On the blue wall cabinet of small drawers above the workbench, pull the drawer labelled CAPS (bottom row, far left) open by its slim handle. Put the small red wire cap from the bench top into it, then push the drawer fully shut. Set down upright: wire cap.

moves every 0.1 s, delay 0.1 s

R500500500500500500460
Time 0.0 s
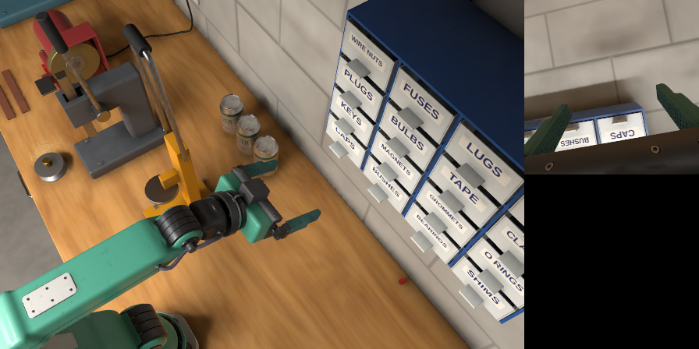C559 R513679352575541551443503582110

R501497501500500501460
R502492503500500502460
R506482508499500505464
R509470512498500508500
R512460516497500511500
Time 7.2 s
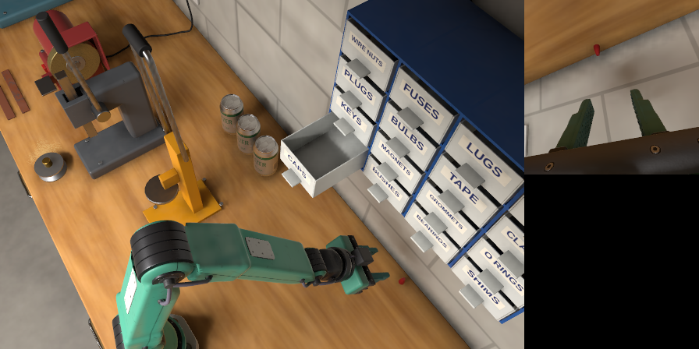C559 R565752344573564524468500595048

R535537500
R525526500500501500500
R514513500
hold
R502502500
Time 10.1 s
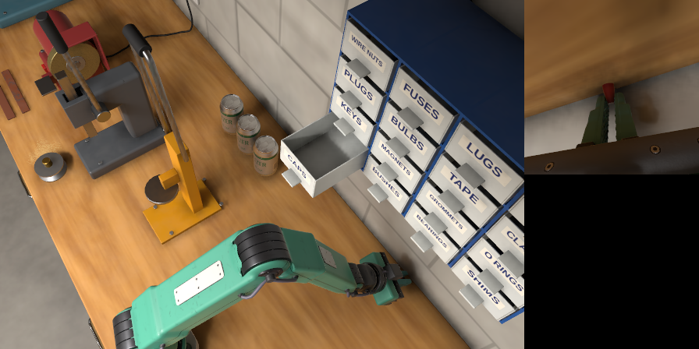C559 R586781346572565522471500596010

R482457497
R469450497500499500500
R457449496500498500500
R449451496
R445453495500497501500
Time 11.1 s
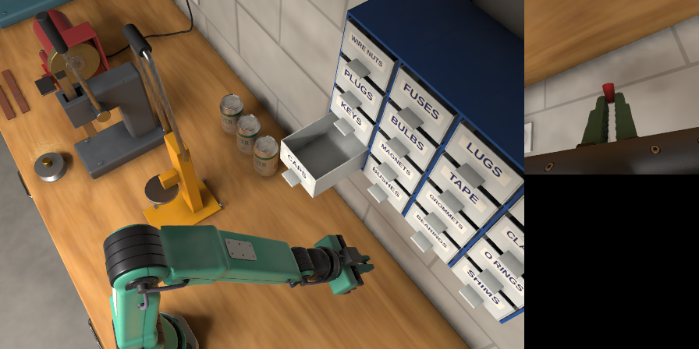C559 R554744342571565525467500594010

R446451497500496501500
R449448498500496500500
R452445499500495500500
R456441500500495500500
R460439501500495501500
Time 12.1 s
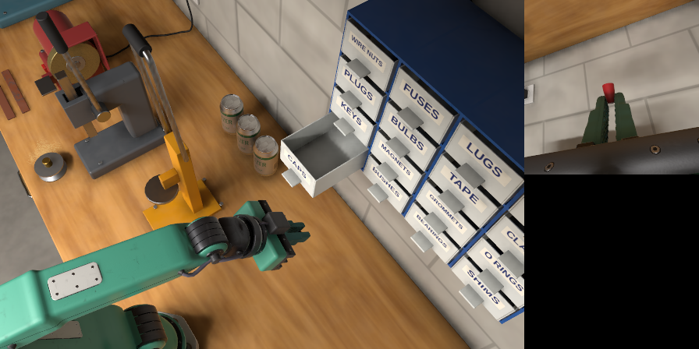C559 R517697341567565534455500589010

R481428506500495500500
R482429506500495500500
R483430506500495500500
R485432508500495500500
R490437510500495500500
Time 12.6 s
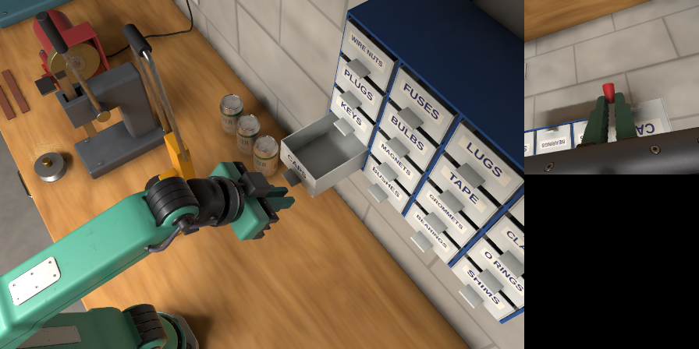C559 R508667343565566539449500586010

R502450515500496500500
R515465520500497500500
R531483526
R539495530
R537502526
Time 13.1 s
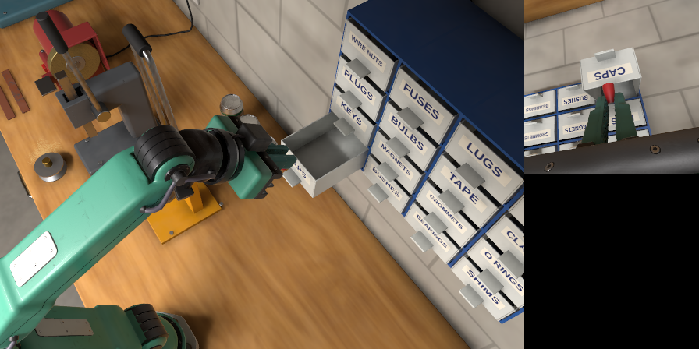C559 R510647349562566542444500583010

R528504519
R515502510
R507501505
hold
hold
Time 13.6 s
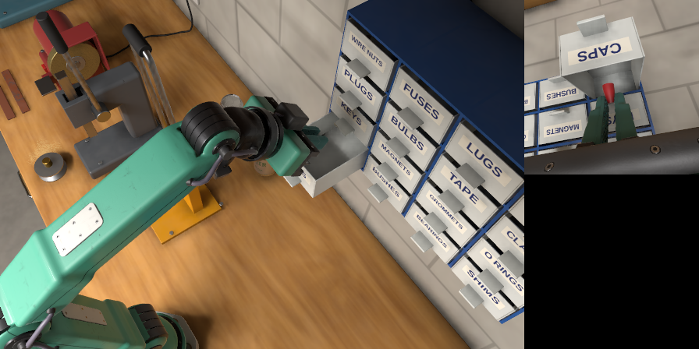C559 R521648357562566542444500583010

hold
R501504501
R504510503
R508519506
R512526508
R514529509
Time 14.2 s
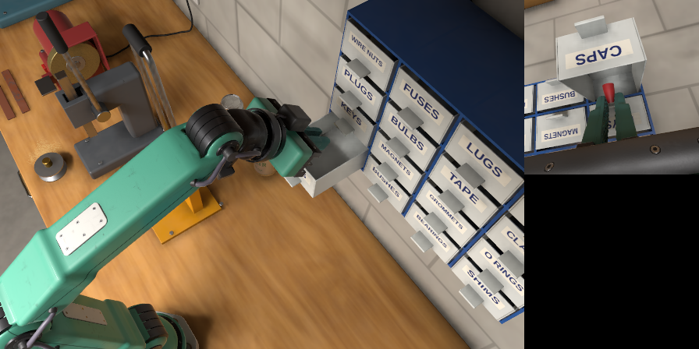C559 R522651358562566543444500583010

R514529509
R510523507
R507518505
R504512503
R503510502
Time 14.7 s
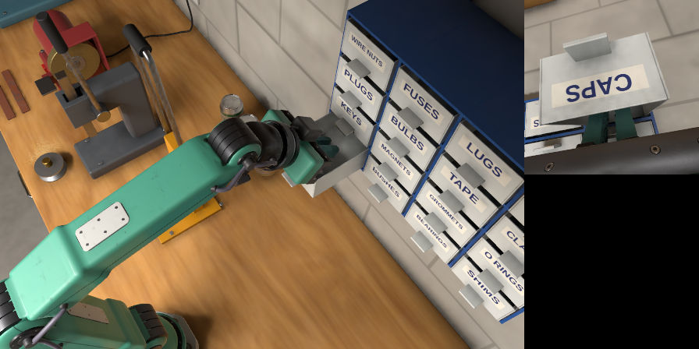C559 R527661361562566543444500583010

hold
R500503500500500500517
hold
R500500500
hold
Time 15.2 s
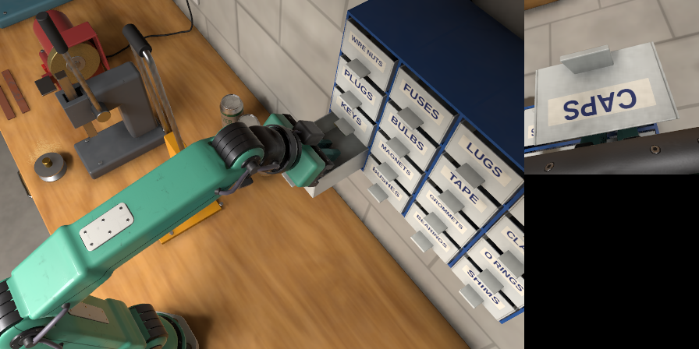C559 R527664361562566543444500583027

hold
hold
R498494499
R495488497
R487478492501500499500
R479472486501500498500
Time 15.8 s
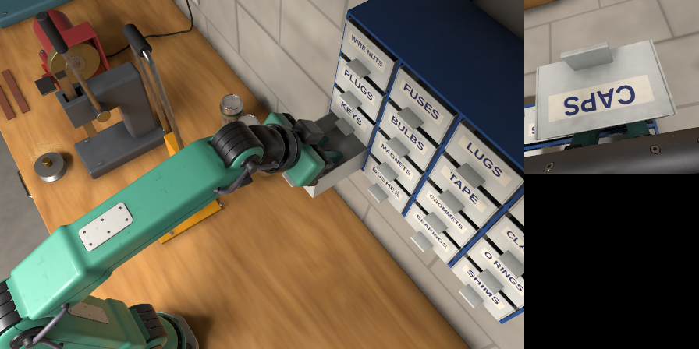C559 R527663361562566543444500583027

R469468479502500496500
R463470475503500495473
R461482474503500495500
R466497477
R477514484502500497500
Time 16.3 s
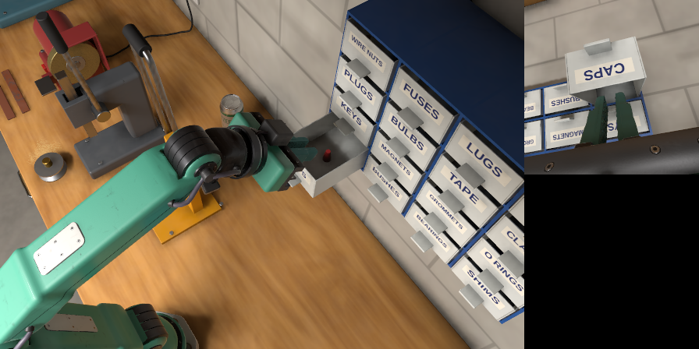C559 R515651353565561545444500583001

R488526492502500497500
R497528498
R501524501501500498500
R502514501
hold
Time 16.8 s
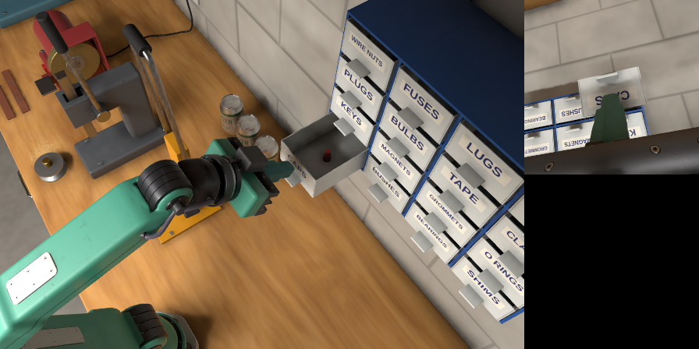C559 R509659349568557547444500583000

R500502500
hold
hold
R503500502
R507500505
R512500508
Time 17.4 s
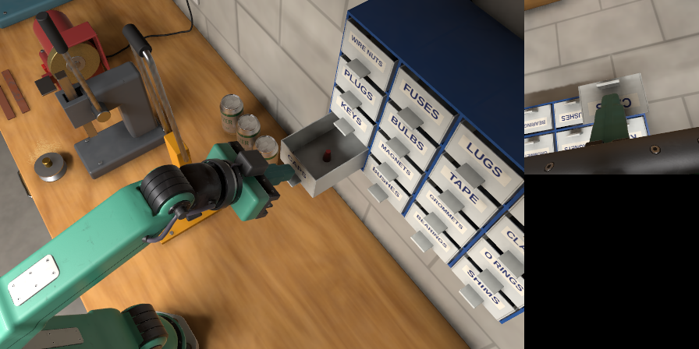C559 R510661349568556547443500582000

R516500511
R522500515
R528500519
R533500522
R534500523
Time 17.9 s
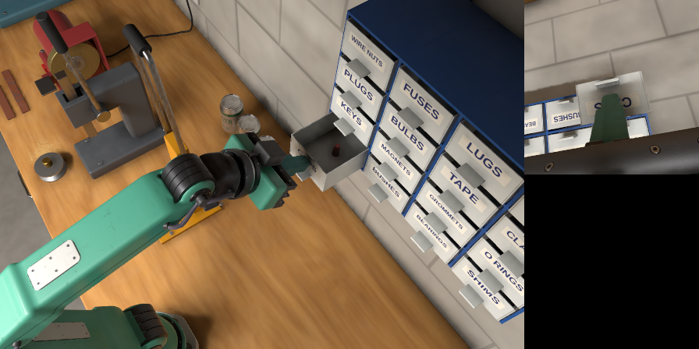C559 R517661354568557547443500582000

R532500521
R527500519
R521500514
R515500511
R511500508
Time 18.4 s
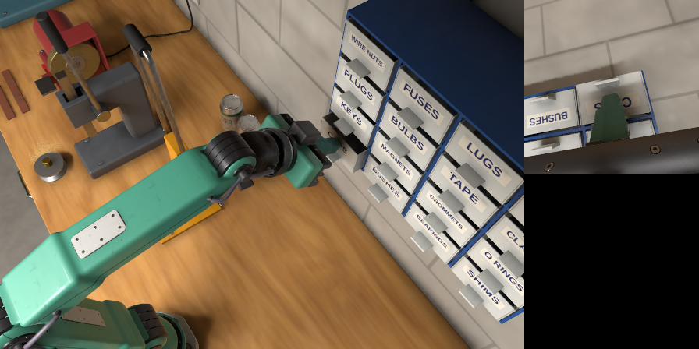C559 R529661362568557547443500582000

R508500506
R506500504
hold
hold
hold
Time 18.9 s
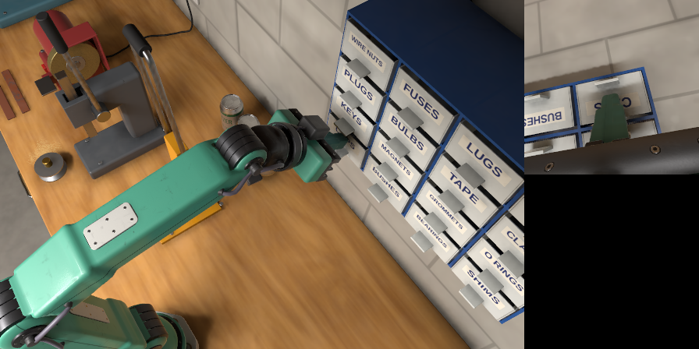C559 R532661364568557546443500582000

R500499500501500499540
R495497497501500499540
R485495490501500499540
R474492483500500500540
R467490478500500500527
R466490477
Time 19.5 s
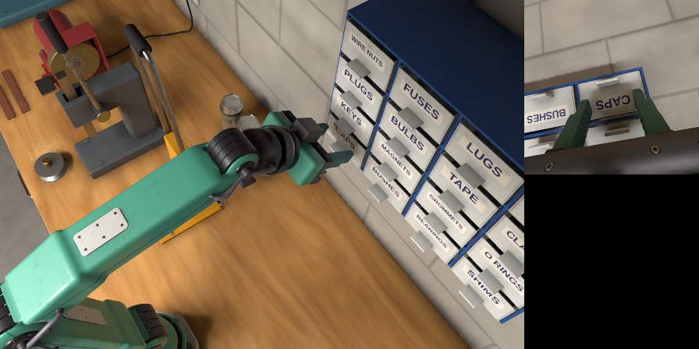C559 R526659361568556547444500583070

R473492481
R481495487
R490498493
hold
hold
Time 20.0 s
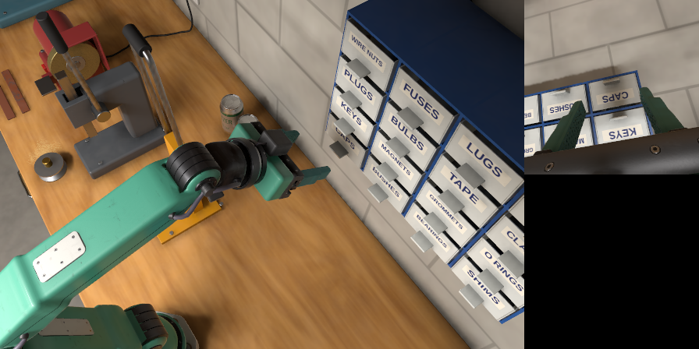C559 R517657355568556547444500583070

hold
hold
hold
hold
hold
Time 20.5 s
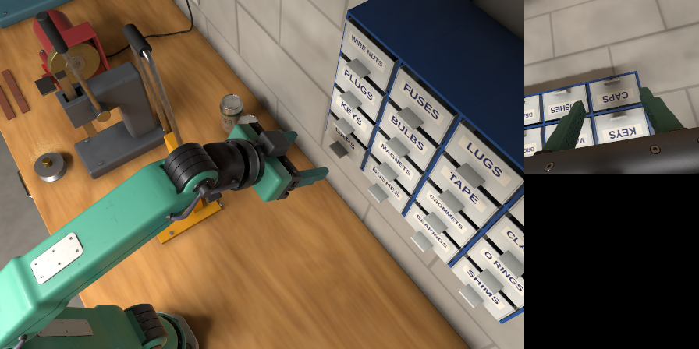C559 R517656354568556547444500583070

hold
hold
hold
hold
hold
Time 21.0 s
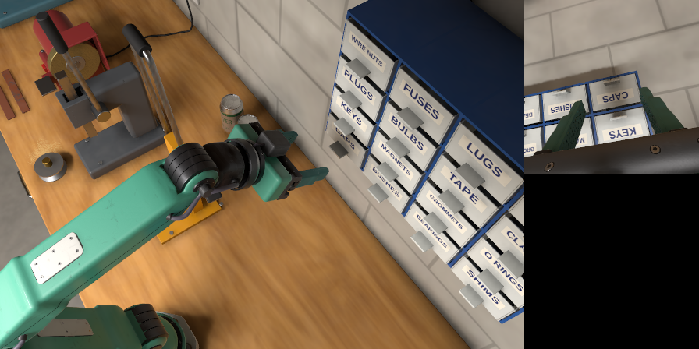C559 R517656354568556547444500583070

done
